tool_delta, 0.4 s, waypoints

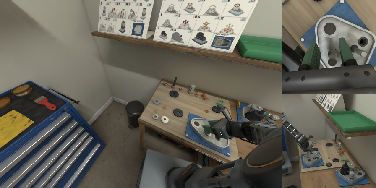R 379 502 233, -29 82 49, 86 0 51, 43. Base. Camera 1408, 0 72 69, 100 0 0

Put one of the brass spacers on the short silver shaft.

R580477525500507499500 B500500500
